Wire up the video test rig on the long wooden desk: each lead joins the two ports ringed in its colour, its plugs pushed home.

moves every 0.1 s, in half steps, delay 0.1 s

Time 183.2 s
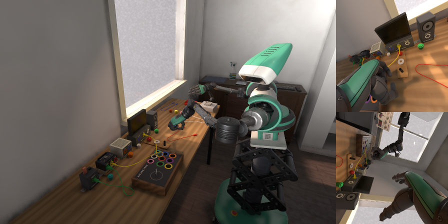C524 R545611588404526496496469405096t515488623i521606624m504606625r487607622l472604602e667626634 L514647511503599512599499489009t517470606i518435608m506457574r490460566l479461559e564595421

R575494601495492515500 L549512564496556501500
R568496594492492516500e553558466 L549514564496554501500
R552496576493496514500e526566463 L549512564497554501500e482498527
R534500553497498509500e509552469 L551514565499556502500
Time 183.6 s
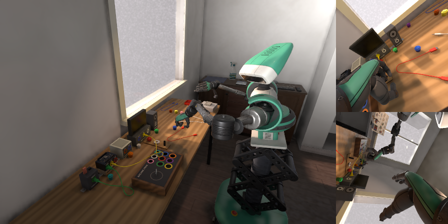C524 R560610609402516490504465406096t515488623i521606624m504606625r487607622l472604602e683632630 L525650526505600505586498449009t517470606i518435608m506457574r490460566l479461559e560595426

R518500528e502526484 L551512565501556504500
L552514563501552504500
L546526557501544503500
L540540550501534503500
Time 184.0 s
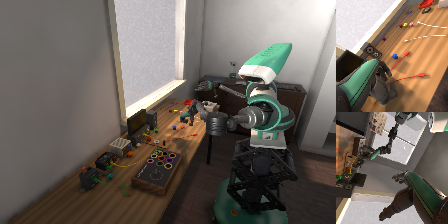C524 R564610614401513489505465407096t515488623i521606624m504606625r487607622l472604602e684639626 L537654541503600501556499417009t517470606i518435608m506457574r490460566l479461559e555595436

L531554539502518501500
L522562527502506501500
L516554516e492518523
L509536510
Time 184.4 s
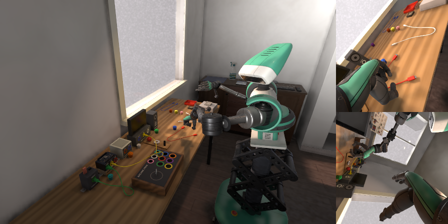C524 R563610614401513489505465407096t515488623i521606624m504606625r487607622l472604602e684639626 L542665548503600501549500413009t517470606i518435608m506457574r490460566l479461559e553599441

L503516503500500500500
L502504501
hold
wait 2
L504516506
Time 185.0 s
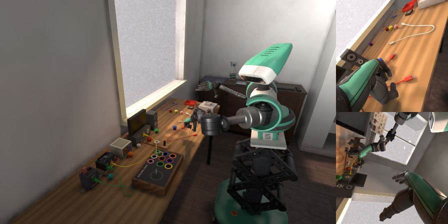C524 R563610614401513489505465407096t515488623i521606624m504606625r487607622l472604602e684639626 L543669548503600501549500413009t517470606i518435608m506457574r490460566l479461559e552601444

L511532510501502498500
L514548514501504498500
L512554513
L508550507502502501500
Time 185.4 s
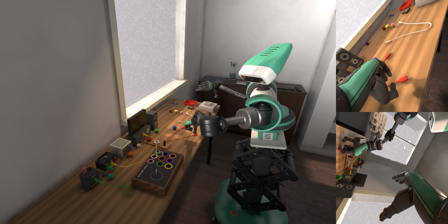C524 R563610614401513489505465407096t515488623i521606624m504606625r487607622l472604602e684639626 L545677551504600501547499412009t517470606i518435608m506457574r490460566l479461559e551604446

L504540501
L502526501
L500514500
hold
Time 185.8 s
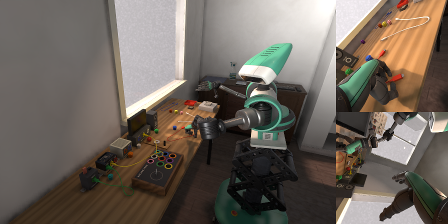C524 R563610614401513489505465407096t515488623i521606624m504606625r487607622l472604602e684639626 L546684552504600502546500411009t517470606i518436608m506457574r490460566l479461559e551609448

hold
L499504497
L501508498
Lt500501500
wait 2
Lt500496501i500504501
hold
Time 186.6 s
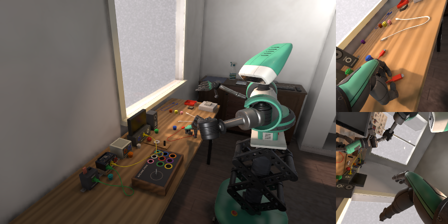C524 R564610614401513489505465407096t515488623i521606624m504606625r487607622l472604602e684639626 L546685552503600503547501412009t517470606i518436607m506457574r490460566l479461559e551610448

L499506497i500504501
L499506497t500497500i500504500
Li500505500
Lt500498500
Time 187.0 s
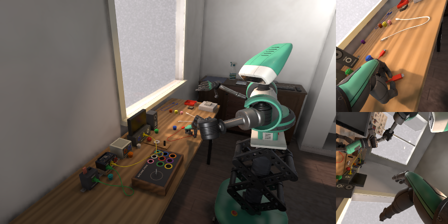C524 R564610614401513489505464407096t515488623i521606624m504606625r487607622l472604602e684639626 L545684552503600503547501411002t517466606i518441607m506457574r490460566l479461559e551610448

Lt500498500i500504501
Lt500498500i500504501
Lt500497500i500504500
L501504496t500500499i500501499
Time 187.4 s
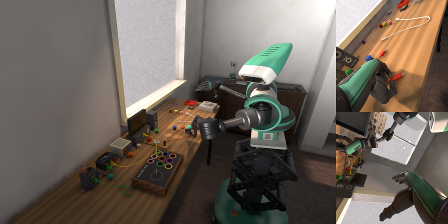C524 R564610614401513489505465407096t515488623i521606624m504606625r487607622l472604602e684639626 L545684552503600503547501412000t517464606i519444608m506457574r490460566l479461559e551610448

L501494496t501497498i501504498m500500498r500500498l500500499e498486499
L501482498t501494496i501507496m500500497r500500497l500500497e498482499
L496458501t501493496m500500497l501500497
L489440496499496502500t501495498i501505498m500500497r500500497
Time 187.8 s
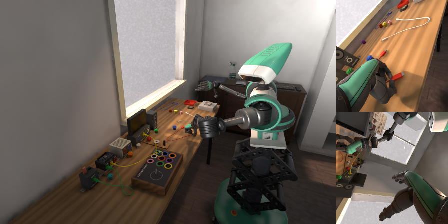C524 R563610614401513489505465407096t515488623i521606624m504606625r487607622l472604602e684639626 L545682551504600502547500412000t518463605i519446606m506457572r490460564l479461557e551608448

L470416489503490503500t500498499i500502499m500500497r500500497l501499498
L454400481505486504500m500500497r500500497l500500498
L440388477509482505500t500497499i500503499m500500497r500500497l500500498e512454460
L432384476511476504500i501504499m500500497r500500497l500500498e514456460
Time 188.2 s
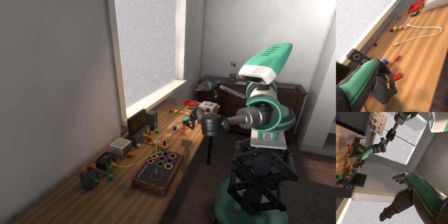C524 R563610614401513489505464407096t515488623i521606624m504606625r487607622l472604602e684639626 L536659548500600507555506417000t518463605i519446607m506457568r490460560l479461554e553598440

L430384475514472503500i500503499m500500497l500499498e516462467
L432386476516470503500r500499498
L445388489518470502500i501503498m500499498l500499499
L461392509522474499500t501495498i501504498r499499499l500499499
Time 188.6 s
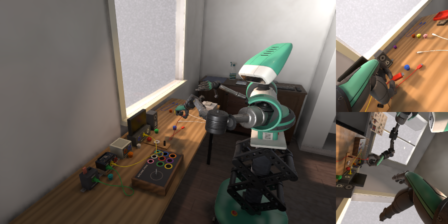C524 R564610614401513489505465407096t515488623i521606624m504606625r487607622l472604602e684639626 L522634544495598519572516432000t517463606i519446607m506456564r491459558l479459552e556592434

L485394543525482496500t501496498m500499499r499499499
L507398570527486495500e486472540
L519400583530488494500r500499499e484470550
L524398587532490494500t500496498r500499499e486470559
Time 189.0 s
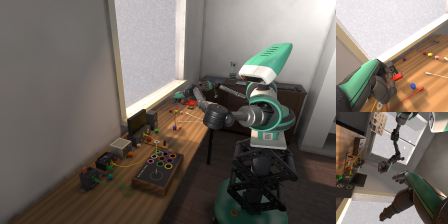C524 R563610614401513489505464407096t515488623i521606624m504606625r487607622l472604602e684639626 L521614555496594535579525444000t518463606i519446607m506455564r490458557l478459551e555588439

L526396583532490494500e487474559
L524396576534490493500e491476554
L523390561533488491500t501495498e497474545
L522384546532488492500t500496498e502468535
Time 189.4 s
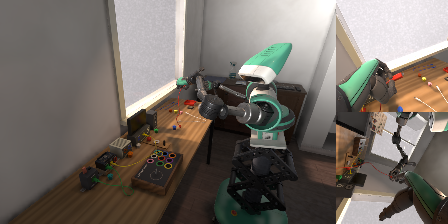C524 R563610614401513489505465407096t515488623i521606624m504606625r487607622l472604602e684639626 L527588575497581559585533459000t517463606i519446607m506455563r490458556l478459551e552580453

L522386529531488492500
L518394515529488491500
L509408493524488494500
L502430471519490494500
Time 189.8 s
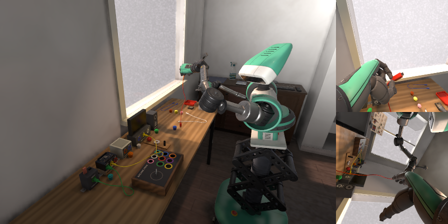C524 R564610614401513489505464407096t515488623i521606624m504606625r487607622l472604602e684639626 L531564579496567574590534474000t517463606i519446608m506455563r490458556l478459551e553575457

L500448453515490495500t501496498e510490461
L497460442513488494500t501495498i501505498
L497462431513488492500t500496498i500504498
L495462418514486490500
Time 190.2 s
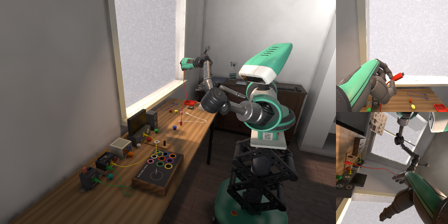C524 R563610614401513489505465407096t515488623i521606624m504606625r487607622l472604602e684639626 L531555569492560580593533484000t517463606i519446608m506455563r490458556l478459551e554573451

L494450402517482489500t501495498
L494442392521478488500i501505497e527504429
L495446390519478488500t501493497i501506497e532504429
L495456394517480489500t501492496i501507496e531508437
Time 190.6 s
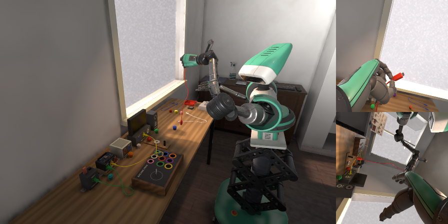C524 R563610614401513489505464407096t515488623i521606624m504606625r487607622l472604602e684639626 L529544547485548586597526502000t517463606i519446608m506456563r490458556l478459551e559575437

L496466409514484490500t501491496i501508496m500499499r500499499e530508447
L497478425512486491500t501491495i502509495
L496484433510486491500t501492496i501508496
L495484437509488493500t501495498i501505497l500499499
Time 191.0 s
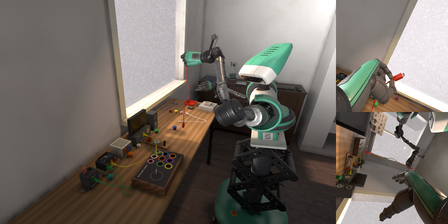C524 R564610614401513489505464407096t515488623i521606624m504606625r487607622l472604602e684639626 L528537528477540589597518517000t517462606i519447608m506455563r490457556l478459551e565577425

L497486450506492494500t501496499i501504498l500499500
L499490466506494496500m500501501r500500501
L499494485t501496498l501501501
L499498496500498500500m500501502r500501501
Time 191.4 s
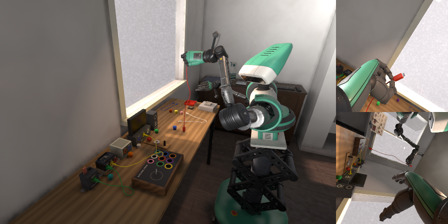C524 R564610614401513489505465407096t515488623i521606624m504606625r487607622l472604602e684639626 L528535518474536589596513523000t517462607i519447608m506455563r490457557l478458551e569579419

hold
hold
hold
hold
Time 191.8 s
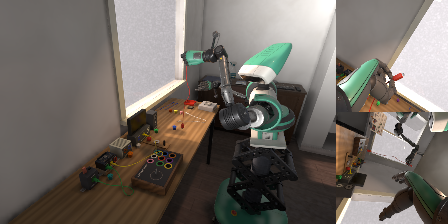C524 R563610614401513489505465407096t515488623i521606624m504606625r487607622l472604602e684639626 L528535518473536589596513524000t517462607i519447608m506456564r490458557l479459552e569579419

hold
hold
hold
B502501501
